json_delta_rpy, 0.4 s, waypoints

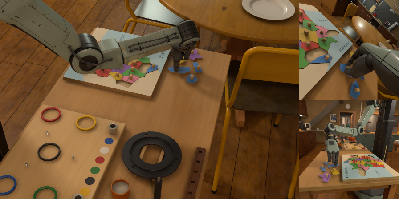R 514 465 29, 0 0 -100, -18 98 0, 0, tips 20 43 149, 21 71 150, 8 53 89, -14 48 79. Base. Camera 715 -782 1019, -17 71 -68, 96 27 4

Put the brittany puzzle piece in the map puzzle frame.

{"arm": {"position": {"x": -0.3, "y": 0.6, "z": 16.2}, "rotation": {"roll": 0.2, "pitch": -0.2, "yaw": -2.0}, "thumb": {"thumb_x": 1.0, "thumb_y": 10.1, "thumb_z": -2.9}, "index": {"index_x": 2.1, "index_y": -9.5, "index_z": -2.9}, "middle": {"middle_x": 0.0, "middle_y": -0.5, "middle_z": -3.5}, "ring": {"ring_x": 0.0, "ring_y": 0.0, "ring_z": -4.0}}}
